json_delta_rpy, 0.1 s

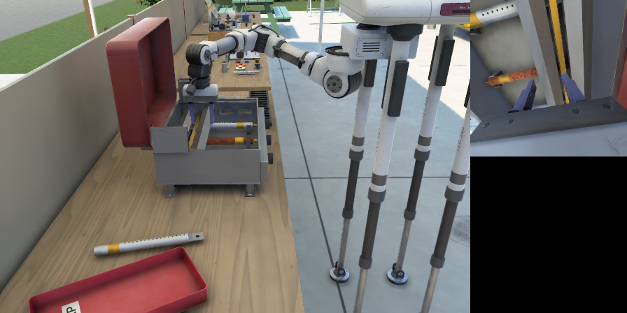R 723 108 166, 1 0 -100, 100 1 1, 53. Base. Camera 545 1379 674, 5 -89 -45, -100 -4 -3

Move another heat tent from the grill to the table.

{"arm": {"position": {"x": -0.1, "y": -0.3, "z": -11.0}}}
